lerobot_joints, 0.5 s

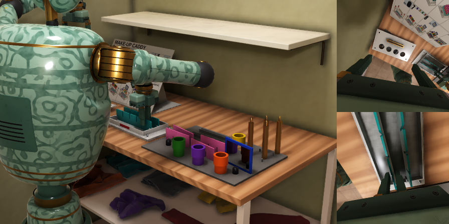R joints 82 33 -92 111 106 -103 39, 423 -115 48, 0 0 -100, 95 -33 0, 15. L joints 123 38 -104 66 151 -124 70, 575 313 320, 0 0 -100, 0 -100 0, 110. Torso joints 316. Base. Camera -1055 -1008 685, 83 44 -33, 47 -88 -1
{"right_j1.pos": 82.1, "right_j2.pos": 33.4, "right_j3.pos": -91.6, "right_j4.pos": 110.7, "right_j5.pos": 106.0, "right_j6.pos": -102.9, "right_j7.pos": 39.2, "right_grip.pos": 14, "left_j1.pos": 123.4, "left_j2.pos": 38.3, "left_j3.pos": -104.4, "left_j4.pos": 65.7, "left_j5.pos": 150.7, "left_j6.pos": -124.1, "left_j7.pos": 69.7, "left_grip.pos": 100, "t1.pos": 316.2, "forward.pos": 0.0, "left.pos": 0.0, "turn_left.pos": 0.0}

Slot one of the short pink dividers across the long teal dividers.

{"right_j1.pos": 87.5, "right_j2.pos": 40.1, "right_j3.pos": -90.6, "right_j4.pos": 116.6, "right_j5.pos": 112.5, "right_j6.pos": -105.3, "right_j7.pos": 40.3, "right_grip.pos": 18, "left_j1.pos": 123.4, "left_j2.pos": 38.3, "left_j3.pos": -104.4, "left_j4.pos": 65.8, "left_j5.pos": 150.7, "left_j6.pos": -124.1, "left_j7.pos": 69.9, "left_grip.pos": 100, "t1.pos": 316.2, "forward.pos": 0.3, "left.pos": 0.1, "turn_left.pos": 0.0}
